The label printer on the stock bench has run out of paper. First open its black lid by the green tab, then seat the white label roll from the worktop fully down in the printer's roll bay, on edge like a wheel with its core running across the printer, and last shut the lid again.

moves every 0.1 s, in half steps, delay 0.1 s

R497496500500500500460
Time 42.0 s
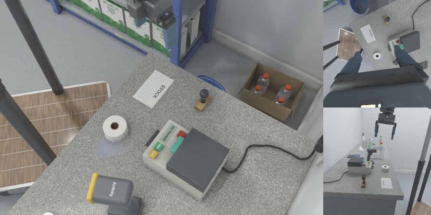C560 R499656394512599500569492428094e509607482

R498500496500508497460
R499506489501522496460
R498512480501538493500
R500516474501550488460
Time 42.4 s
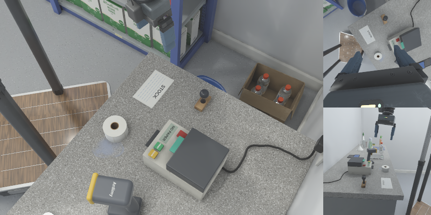C560 R499657393514599499560491421088e510608481

R500520472503558487460
R498520470503562487466
R498520470504562485500
R500520472504560482500
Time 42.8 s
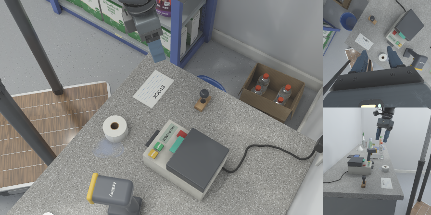C560 R499662386521597493519489403052e511611477

R499520469505560484500
R499520469506560482500
R499520469508558481500e505518481
R498520470509558479500
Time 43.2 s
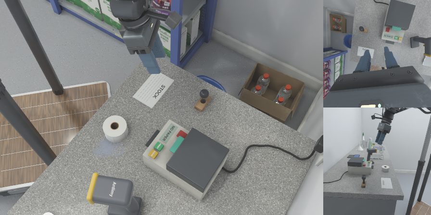C560 R500667380530595486473495404040e512614473

R498520470512558479500
R500520472512558479500
R499520469513558477500
R498518470514558476500
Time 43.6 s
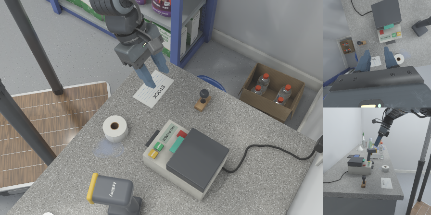C560 R500672373537591480435510425040e512616468

R498518470514556476500
R500520472515554474500
R500520472517554472500
R498518470518554474500
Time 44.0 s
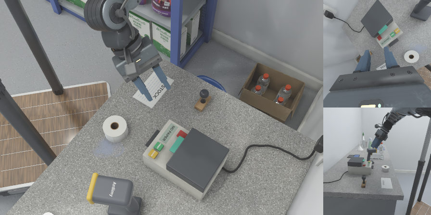C560 R500677366544586473414532461040e512615463

R498518470520552472500
R499518469521552471500
R502526468522552469500
R508540468522548469500
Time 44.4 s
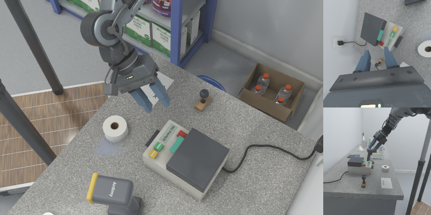C560 R501682359550580468416554503040e510613457

R516554467520544472500
R524564470517538475500
R524562476512528482500
R519550482508518486500
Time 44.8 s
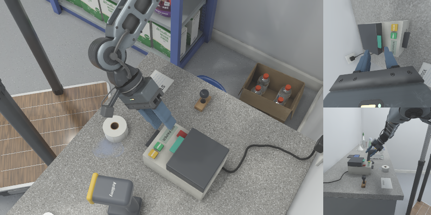C560 R505695352555574462434567535040e510616449

R510532490506512492500e500512487
hold
R500498500
R499496502
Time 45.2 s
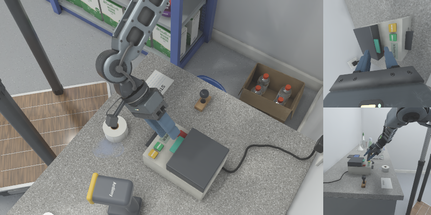C560 R508701350556573461440568543040e510619446

hold
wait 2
R496492502
hold
hold
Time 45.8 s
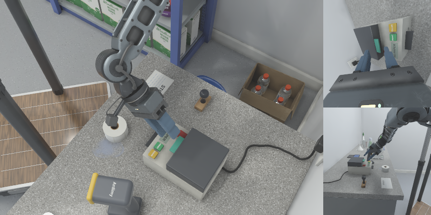C560 R507701350556573461440568542040e510619446

hold
R509508492498498499500
R521518483
R522520482500498500500
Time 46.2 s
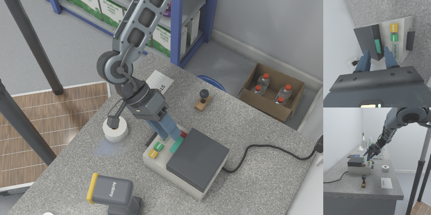C560 R509703349556573461440568541040e510620446

R518518484
R516518487
R516514490
R511498493
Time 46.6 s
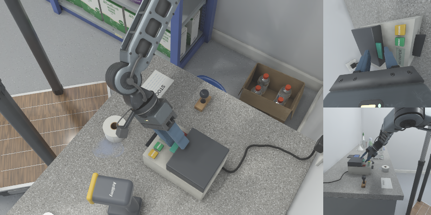C560 R514707346556573462440568541040e510624443

R507480495500500503500
R508464493
R515452491502500501500
R521442486502500504500
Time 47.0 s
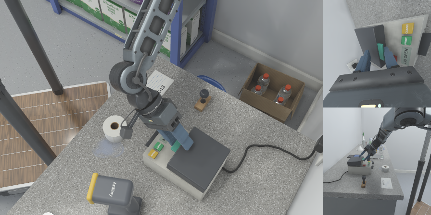C560 R516703344555574462439567542040e510623444

R529436480505500507500
R538434474507500508500
R542440469505500509500
R547448466505500509500
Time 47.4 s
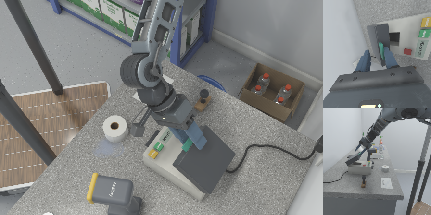C560 R524690339551579465435562544040e508616444

R551458464507500508500
R555466462507500508500
R558476462505500509500
R555488462505500509500
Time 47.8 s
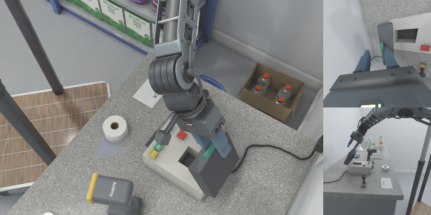C560 R536682331545584469431555547040e506615438

R551496464505500507500
R546500468503500505500
R540502473503500505500
R534506476503500505500
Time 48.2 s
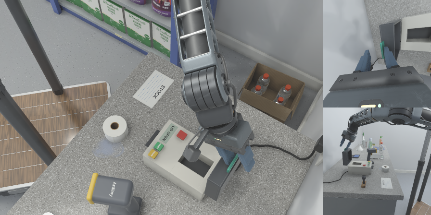C560 R547682323540588473427548549040e503621428

R529508480503500502500
R516504490502500501500
hold
hold
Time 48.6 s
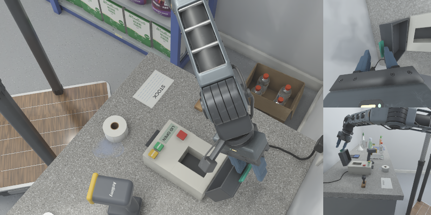C560 R552684320537589474426545550040e499627419

hold
R480482512
R462470526501502498540
R449472536504508495540
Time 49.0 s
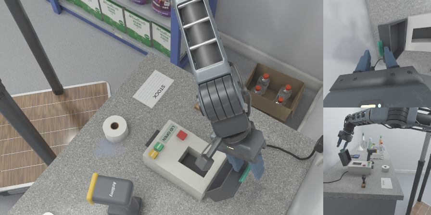C560 R550682321538589474426546550040e500625421

R439488538508516493540
R426500546512526492540
R411508555516534487534
R400518559518540484500
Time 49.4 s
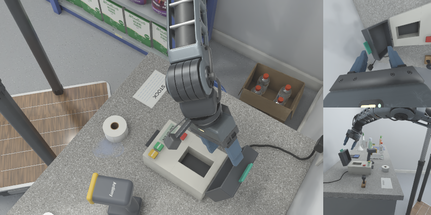C560 R536681330539588474438546563063e504617432

R395526562521544483500
R394530564522548482500e507482536
R392528562522550482500e508494529
R392530562522548482500e511516521
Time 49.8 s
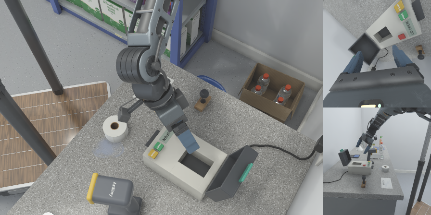C560 R514687343543586473470541586084e506610442

R393532561522548482500e508518512
R394534559522548482500e500502497
R394536559522546482500
R400538556521542483500
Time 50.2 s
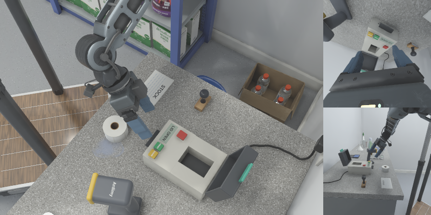C560 R491695356545584471508528596084e507611445

R411538552518538484500
R416538548517534485500
R418540545516530487500
R424544542514528488500
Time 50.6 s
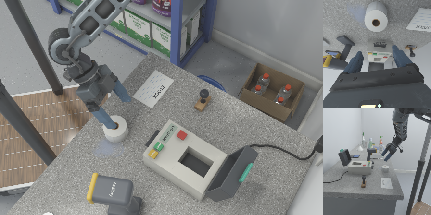C560 R472704367547583469537513592084e504611437

R432548538513526490500
R445542531512520492500
R463530521508512493500
R479516511504506498500
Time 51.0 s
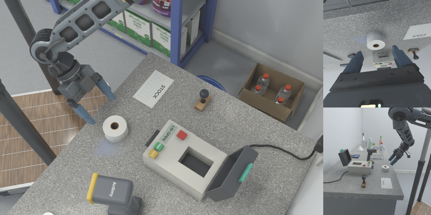C560 R459714375548582468553501585084e500617425

hold
R497498500500500500500
hold
R500500500
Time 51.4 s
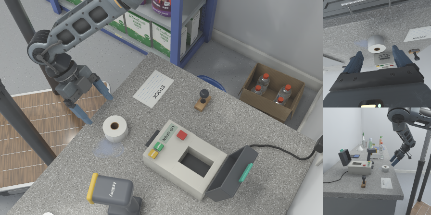C560 R457715375548582468555500584084e499619422

R504516495
R510532490
R514540486
R514540486
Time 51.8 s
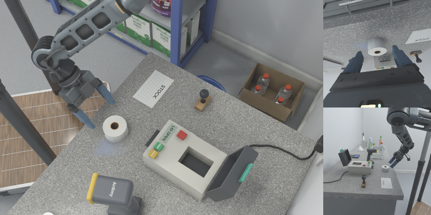C560 R459721374548582469555500584084e500623421

R511538489
R511530493500500500494
R509526495
R508522493
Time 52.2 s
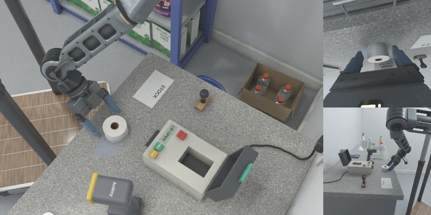C560 R462729371548582469554500584084e500629421

R502512497
R500502500500500500494
R499496502500500500494
R497496500500500500494
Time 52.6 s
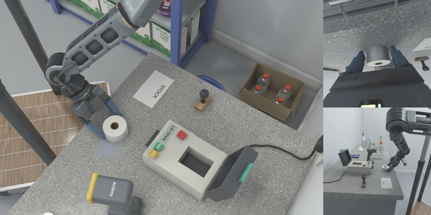C560 R463732371548582469555500584072e501632421

R497496500500500500494
R497496500500500500494
hold
hold
R501472498495498503494
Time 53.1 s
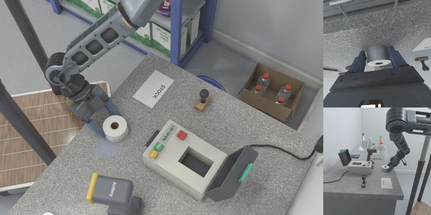C560 R463732371548582469555500584066e501631421

R507444495491494508500
R511420493489490514500
R514406488487486520500
R525402484483480528500e522432589
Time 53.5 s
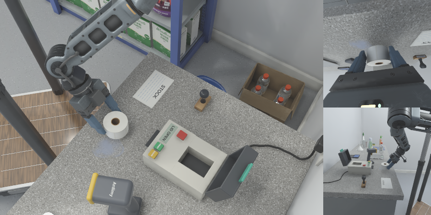C560 R465722370544583466551508586066e504624428

R535408479483476535500
R545422472485472542500
R552438467484470546500
R554452467484470549500
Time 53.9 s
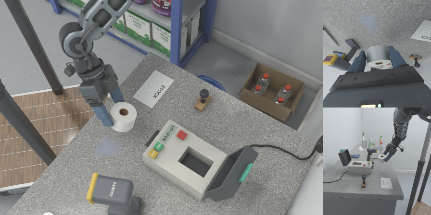C560 R472703365528589463530529591066e508612448

R554464467486470547500
R554472467487470548500
R554478467489470550500
R554484467490468548500
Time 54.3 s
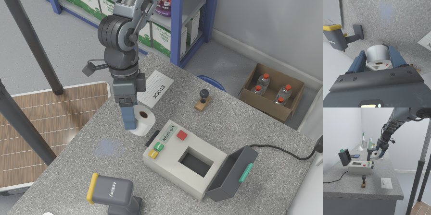C560 R484695358503590457495543590066e513618464

R554488467490468548500
R556488465490470548500
R559490465490470548500
R559494465492470549500
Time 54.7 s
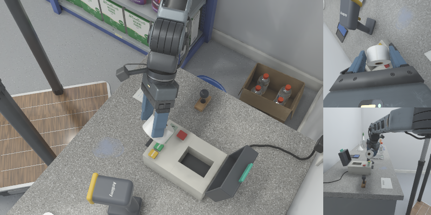C560 R497692350481584449458540582066e515633469

R560496466492472549500
R557500466492474545500
R553504468496476540500
R551510471499480537500
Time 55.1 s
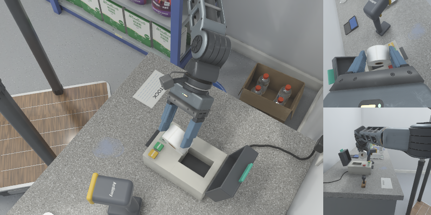C560 R511692342464570439430523568066e515649467

R547516473497482533500
R537522479499486527500
R526524487501492518500
R511514493500496510500
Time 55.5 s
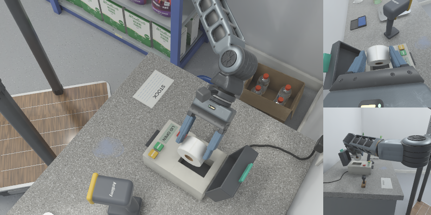C560 R521696337456559433418504557066e513659459

hold
hold
hold
R499510502
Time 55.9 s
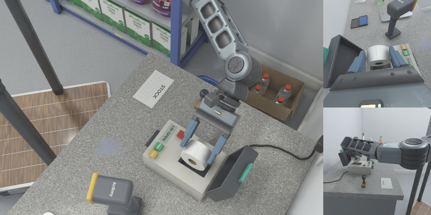C560 R523699336454557432417500556066e512662457

R500526503500502500500
R499538502
R497540500
R497536500
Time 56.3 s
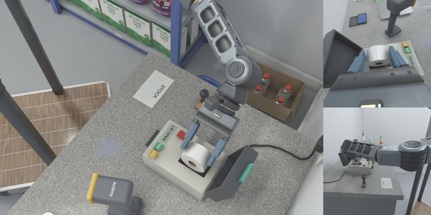C560 R523704336453557432418500557066e511665456

R499528502
R499522502
R499518502500500500513
R499508502
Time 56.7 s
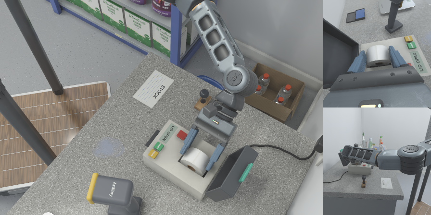C560 R523712336453557432417500556066e509669455

hold
hold
hold
hold
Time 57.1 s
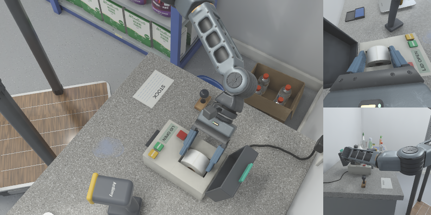C560 R523713336453557432418500557073e509670455

hold
hold
R497470500
R497442500501500496477
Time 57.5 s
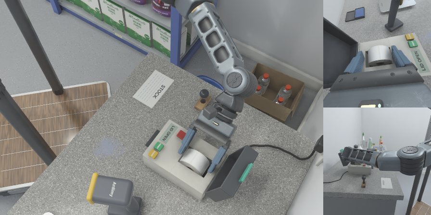C560 R523713336453557432418500557079e509670455

R501422498506496487500
R505418494514492476500
R509416489521490463500
R511422486527488453500
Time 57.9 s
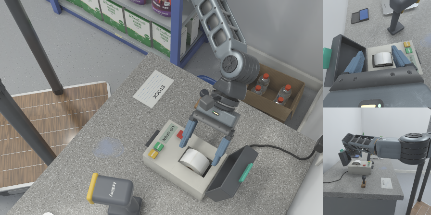C560 R524697335464567435416507553076e513657457

R517428485529486447500
R524436486531486448500
R536448483531486448500
R549460477531486451500
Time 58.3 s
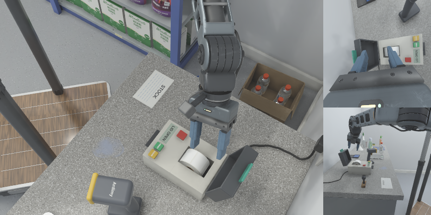C560 R529682331501587451417528549056e512626450

R561484472530488455500
R566506468525490461500
R554524474518494474500
R541534481512496484500
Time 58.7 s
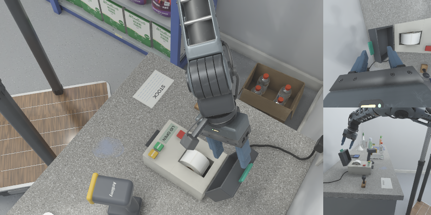C560 R543680325532590470425543549056e503615431

R528540487507498491500
R520544488
R516542490
R513534493
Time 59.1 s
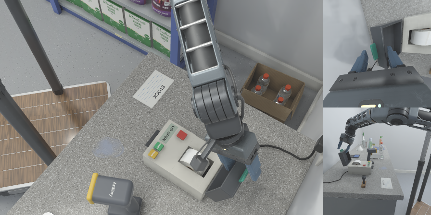C560 R549690321537589475426545551056e500622421

R507518498
hold
R497496500
hold
hold
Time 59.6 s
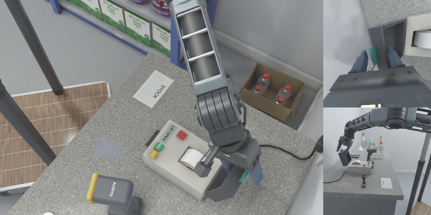C560 R551694320537589475426545551056e499626419

R480494512
R464488523502498501500
R454480532502498504500
R445478538503498505500
